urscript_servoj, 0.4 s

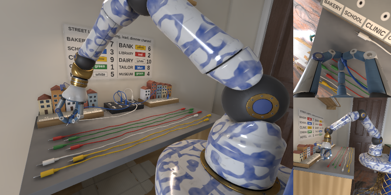R joints -37 42 -14 86 33 49 97, 536 314 41, 2 29 -96, -2 -96 -29, 7, tips 0 -10 140, 11 4 132, -12 4 131. Torso joints 493. Base. Camera -44 341 279, 80 -55 -25, -56 -83 4
servoj([-0.6375, 0.7249, -0.2502, 1.4969, 0.5706, 0.8622, 1.6950])
rq_move(243)
set_thumb([0.000, -0.010, 0.140])
set_index([0.011, 0.004, 0.132])
set_middle([-0.012, 0.004, 0.131])
set_torso([0.493])
set_base([0.000, 0.000, 0.0000])

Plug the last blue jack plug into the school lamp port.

servoj([-0.6417, 0.7161, -0.2529, 1.4770, 0.5444, 0.8787, 1.6711])
rq_move(255)
set_thumb([0.000, -0.005, 0.138])
set_index([-0.005, -0.002, 0.119])
set_middle([0.004, -0.001, 0.120])
set_base([0.000, 0.000, -0.0001])
